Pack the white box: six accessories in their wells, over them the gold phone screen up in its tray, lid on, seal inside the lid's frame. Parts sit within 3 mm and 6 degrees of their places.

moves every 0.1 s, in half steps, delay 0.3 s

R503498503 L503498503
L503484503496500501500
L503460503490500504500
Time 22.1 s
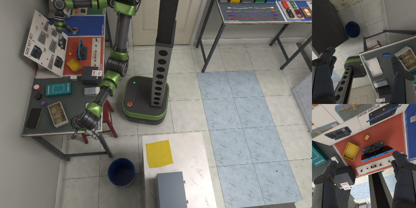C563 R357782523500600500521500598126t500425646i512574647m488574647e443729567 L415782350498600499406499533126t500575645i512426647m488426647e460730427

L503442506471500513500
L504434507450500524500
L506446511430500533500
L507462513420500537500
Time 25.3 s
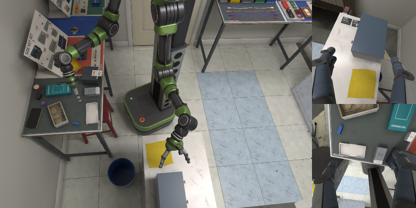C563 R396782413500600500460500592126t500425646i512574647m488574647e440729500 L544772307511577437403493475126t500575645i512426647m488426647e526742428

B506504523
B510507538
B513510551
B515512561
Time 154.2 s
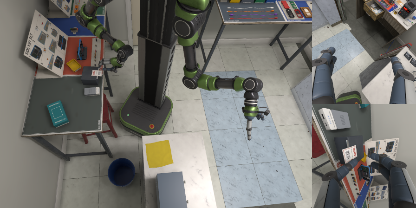C563 R423795474410543499457410499030t500476646i512523647m488523647e401737528 L644747349547577456438493422126t500575645i512426647m488426647e569753427

hold
hold
hold
R504524501t500504500i500496500m500496500
R510550501t500503499i500498499m500497499
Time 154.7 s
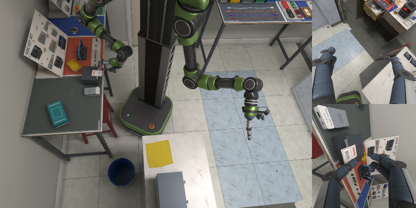C563 R422796474409542500458409500030t500476646i512523647m488523647e401737529 L644747349547577456438493422126t500575645i512426647m488426647e569753428

R511578503501502501500t500503500i500497500m500497500
R507590501t500503499m500498499
R489582503t500505498i500496499m500496499
R473564502t500501500i500499500m500499500
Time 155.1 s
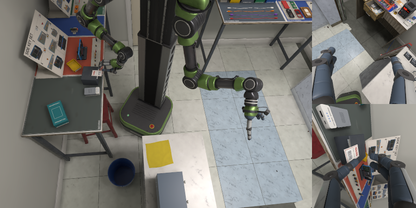C563 R423802474409542500458409500024t500479645i512521646m488520646e402739527 L644747349547577456438493422126t500575645i512426647m488426647e569753428

R466542504t500503499i500498499m500497499
R472524503t500499501i500500501m500501501
Rt500498501
R490504502i500501501
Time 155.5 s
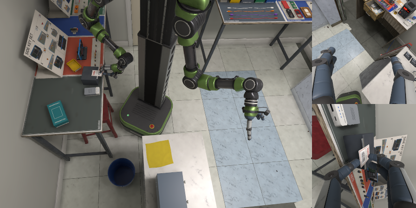C563 R420813474409541501459409500020t500482644i512519646m488518646e406740529 L644747349547577456438493422126t500575645i512426647m488426647e569753427

hold
hold
hold
hold
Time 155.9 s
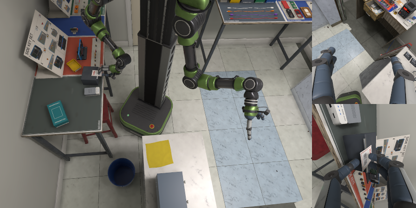C563 R418814474409542501458409500021t500480645i512519647m488519647e408740531 L644747349547577456438493422126t500575645i512426647m488426647e569753428

Rt500504500i500496500m500496500
Rt500505500i500495500m500495500
Ri500495500m500495500
Rt500505500i500495500m500495500
Rt500505500i500495500m500495500
Rt500505500i500495500m500495500
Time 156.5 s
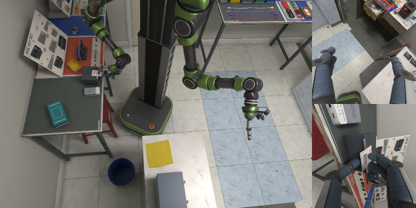C563 R418814474409542501458409500017t500483645i512517647m488517647e408739532 L644747349547577456438493422126t500575645i512426647m488426647e569753428

Rt500505500i500494500m500494500
Rt500505500i500494500m500494500
Rt500505500i500494500m500494500
Rt500502499i500498499m500498499
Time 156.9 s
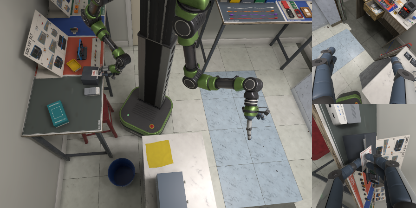C563 R418814474409542501458409500006t500488645i512511647m488511647e408739532 L644747349547577456438493422126t500575645i512426647m488426647e569753428

Rt500505497i500496497m500496497
Rt500509495i500493496m500493496
Rt500509495i500492496m500492496
Rt500508496i500491496
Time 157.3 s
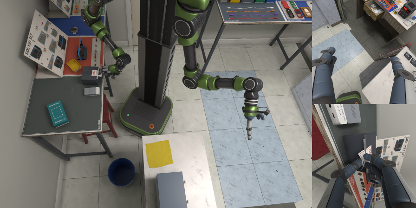C563 R418814474409542501458409500000t500492646i512508647m488507647e408739532 L644747349547577456438493422126t500575645i512426647m488426647e569753428

Rm500492497
R501500501t500507497
R503492500
R504482501
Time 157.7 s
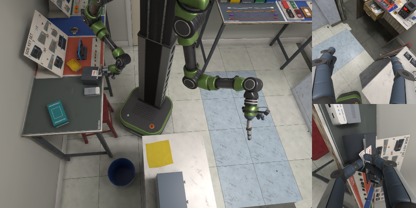C563 R418814474409542501458409500000t500494644i512507646m488507646e408739532 L644747349547577456438493422126t500575645i512426647m488426647e569753428

R507472501
R510464501
R511450500
R515436495504496499500
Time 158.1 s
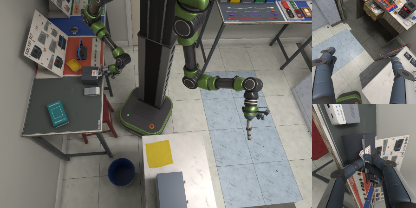C563 R418812474409542501458409500000t500494644i512506646m488506646e407739532 L644747349547577456438493422126t500575645i512426647m488426647e569753428

R536432471518480493500
R557440438535462484500
R566470400548442474500
R562500371550430465500
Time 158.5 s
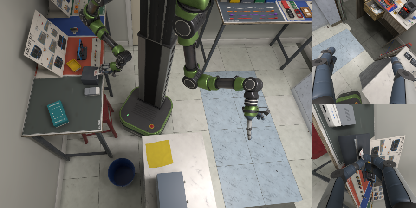C563 R420805474409543500457409499000t500494644i512506646m488506646e405738531 L644747349547577456438493422126t500575645i512426647m488426647e569753428

R542524352546424461500
R521534343537422458500
R497536336527422457500
R477530334519424457500
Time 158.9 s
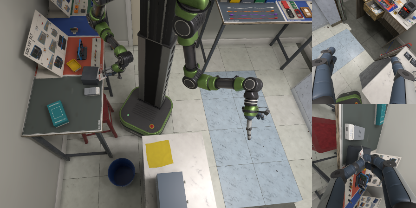C563 R430801456420558485451422461000t500494644i512506646m488506646e421745531 L644747349547577456438493422126t500575645i512426647m488426647e569753428

R456522335512426459500
R439512339505426460500
R421500346498428465500
R404492355492428468500
